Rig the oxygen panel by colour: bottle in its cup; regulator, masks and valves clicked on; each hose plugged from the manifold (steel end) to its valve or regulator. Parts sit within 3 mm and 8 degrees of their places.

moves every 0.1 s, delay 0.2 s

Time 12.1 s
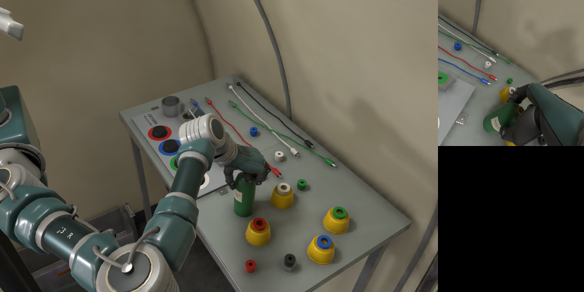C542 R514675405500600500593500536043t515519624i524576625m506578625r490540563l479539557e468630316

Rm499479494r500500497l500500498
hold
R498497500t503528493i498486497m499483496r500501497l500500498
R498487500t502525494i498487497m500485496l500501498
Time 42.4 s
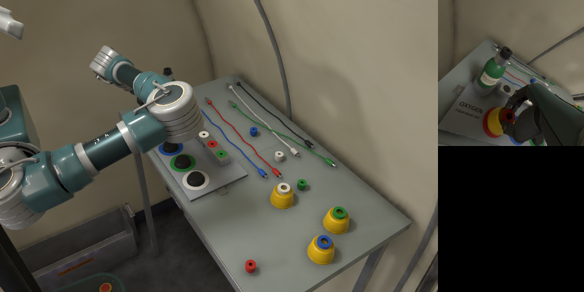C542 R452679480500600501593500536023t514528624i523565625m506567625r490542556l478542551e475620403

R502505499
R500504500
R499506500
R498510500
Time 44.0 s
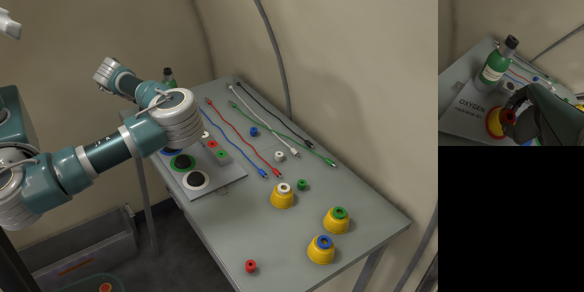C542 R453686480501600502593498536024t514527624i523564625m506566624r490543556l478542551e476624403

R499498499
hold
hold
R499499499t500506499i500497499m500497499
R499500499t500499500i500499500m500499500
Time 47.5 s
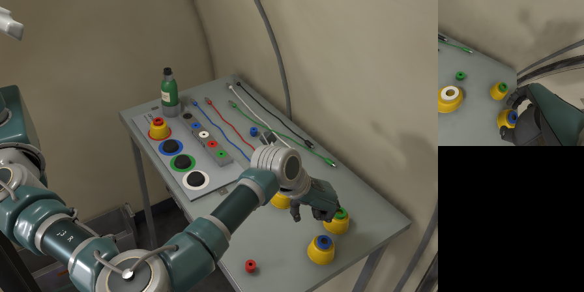C542 R551677379500600500598500520041t515519624i524575625m506575625r490540566l479539559e468632315

R507506492
hold
R498499500500500500500
hold
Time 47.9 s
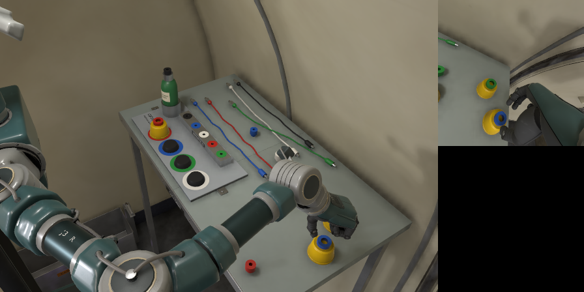C542 R557679372500600500598500519041t515519624i524575625m506575625r490540566l479539559e468633315

R499499501
hold
R499504502
R499513502
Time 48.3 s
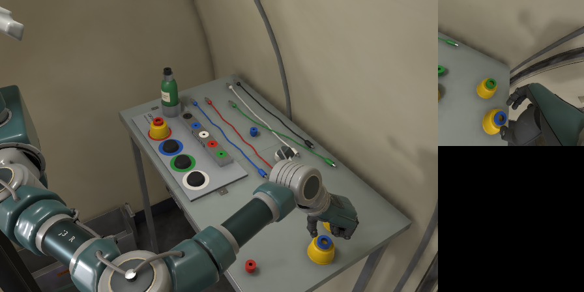C542 R557679372500600500598500519041t515519624i524575625m506575625r490540566l479539559e468633315

R499520502
R499521502
R499515501
hold
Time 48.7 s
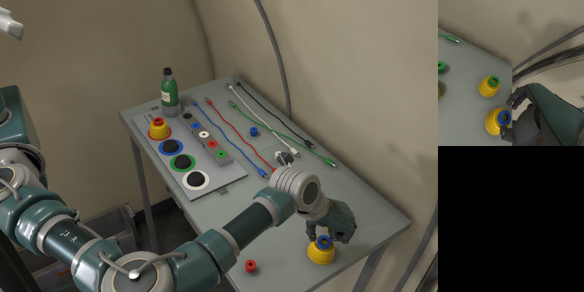C542 R557685372500600500598500519041t515519624i524575625m506575625r490540566l479539559e468634315

hold
hold
hold
hold
hold
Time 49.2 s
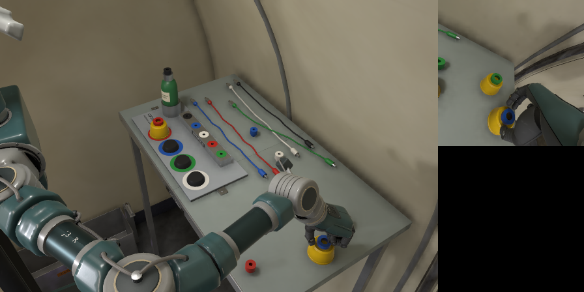C542 R557688372500600499598500519041t515519624i524575625m506575625r490540566l479539559e469635315

R498498501
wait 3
Rt500502500i500497500m500497500
Rt500508500i500491500m500492500
Rt500511500i500488500m500488500
Rt500502500i500498500m500499500
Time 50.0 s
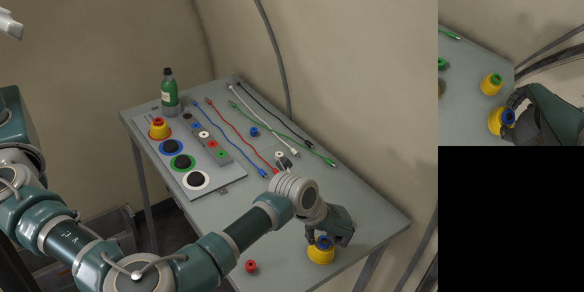C542 R557688372500600500598500519039t515520624i524573625m506573625r490540566l479539559e469635315

Rt500504499i499499499m500498499r500500499l500500499
Rt501509498i499498499m500496498r500500497l501500497
Rt501514496i499493498m500492497
Rt501512497r500500497
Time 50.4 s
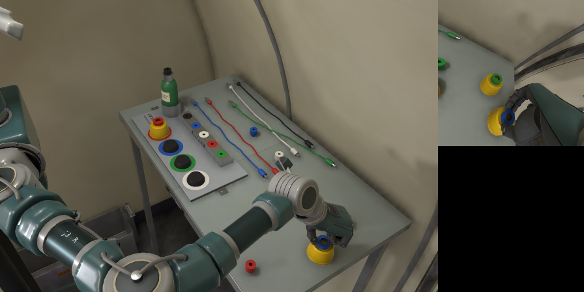C542 R557688372500600499598500519027t515526624i524567625m506568625r490540566l478539559e469635315

Rt500512497m500492498r500500497l501501497
hold
Rt500506499i500498500m500494499r500500497
Rr500500497l500500498
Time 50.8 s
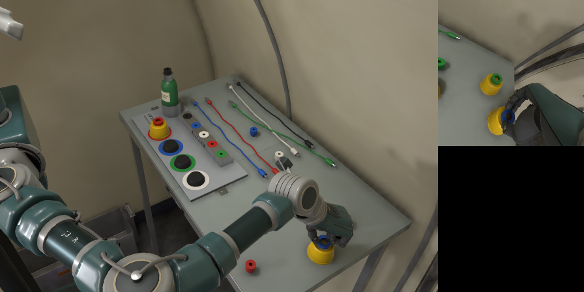C542 R557688372500600499598500519023t516528623i523565624m506567625r490540562l479539555e469635315

R499494501l500500498
R499483501t499509498i499497499m500494498r500501497l500500498
R495470504
R487461510
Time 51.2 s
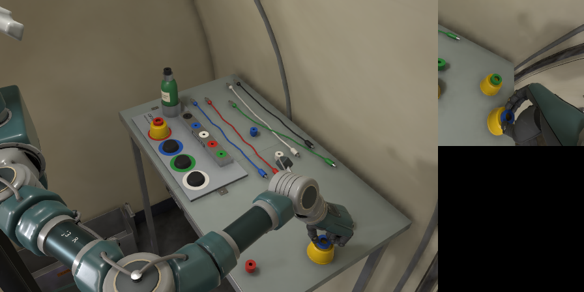C542 R557686373500600499598500519023t516528624i524564625m506567626r490540559l479540553e469635315

R476464519m500494498r500501499l500501499
R466478529500499500500
R459493536500498500500t501504499i500497500m500497499r499501499e499494500
R458499538t500494502i501502501m500501501r500499509l500498508
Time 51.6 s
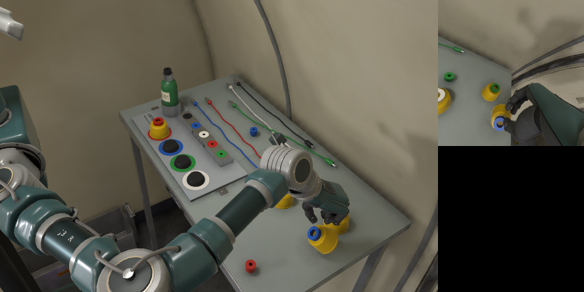C542 R551673378500600500598500519011t515535622i523562624m506561624r490541557l479540551e468632315

R472500525t500494502i501504501m500502501
R488500510t500501500i500501500m500499500r500499507l500499506
Rt500497501i500502501m500502501r500500503l500500503
Rt500503500i500498500m500499500r499500500l501500500
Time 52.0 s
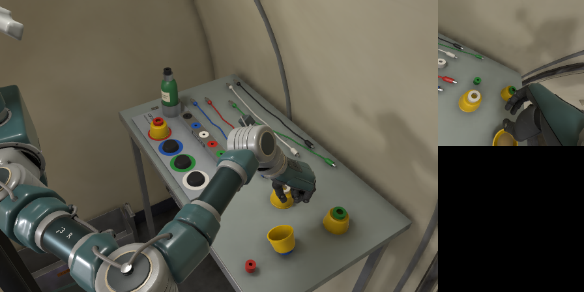C542 R539672390500600500598500521016t515532624i524564625m506562624r490540564l478539558e468630316

Rt501507498i500496499m500497499r500500497l501501498
Rt500499501i500499500m500501501r500500501l501500500
Rl500500501
Rr500500502
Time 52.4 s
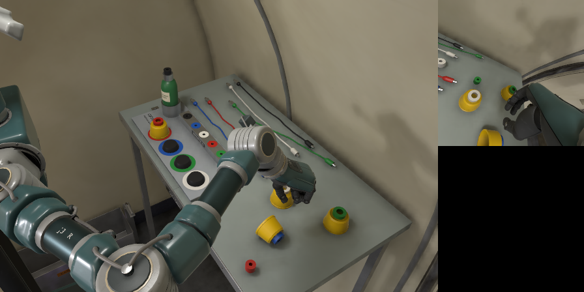C542 R539673390500600500598500521009t516537623i523561624m506560624r490540564l479539558e468630316

Rm500501500
R498499501 B500499501
B500498501
R497499502 B499497502
R497499501500501500500 B499496502
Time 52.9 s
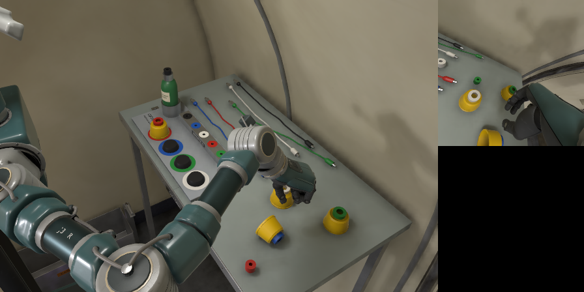C542 R539673390500600500598500521016t515532625i523563625m506563625r490540566l479539560e468630316

R497499502 B499494503
R497499502 B499493504
R497500503500501500500 B499492505
R496500503 B498492505
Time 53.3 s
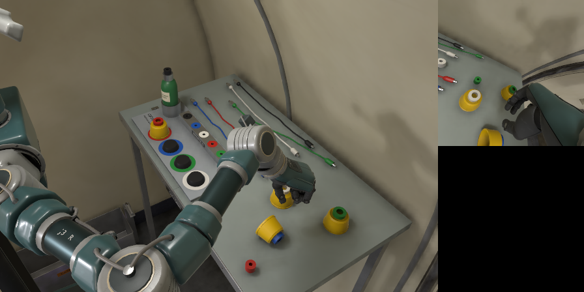C542 R538672390500600500598500521016t515532625i523563625m506563625r490540566l479539560e469630315

R495499503500501499500 B498491505
R495499503500501499500 B498490505
R495499503500502500500 B499489506
R496500503 B498489507
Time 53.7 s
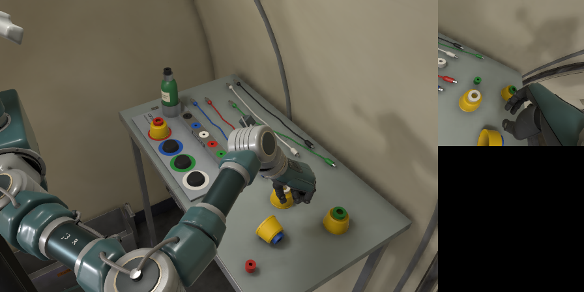C542 R539673390500600500598500521016t515532625i523563625m506563625r490540566l479539560e471630313

R495500504500501500500 B498488508
R494499504500501500500 B497487508
R494498504500502500500 B498486508
R495499504500502500500 B497485508
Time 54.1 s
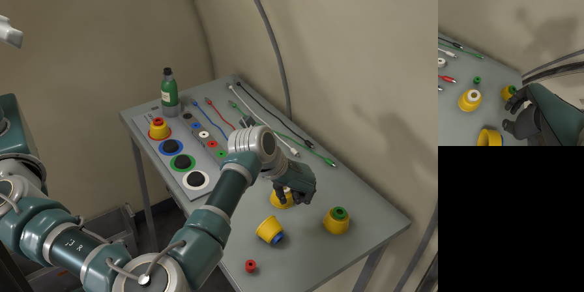C542 R539673390500600500598500521016t515532625i523563625m506563625r490540566l479539560e475630311

R494499504500502500500 B498485509
R494500504500502500500 B497484510
R494499504500502500500 B497484510
R494499506500502500500 B497483510
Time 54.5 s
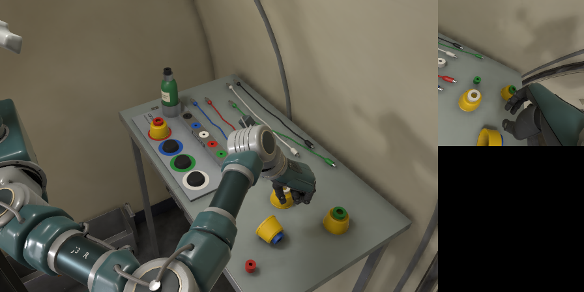C542 R539673389500600500598500521016t515532625i523563625m506563625r490540566l479539560e479629309

R493499505500502500500 B497483510
R493500505500502500500 B497482510
R494500505500502500500 B497482510
R493499505500502499500 B497482510
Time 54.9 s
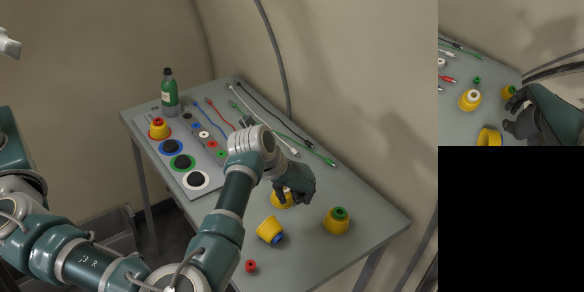C542 R539672389500600500598500521016t515532625i523563625m506563625r490540566l479539560e484629307

R493499505500502499500 B497482511
R493499505500502500500 B497482511
R493499505500502500500 B497482511
R494499505500502500500 B497481511
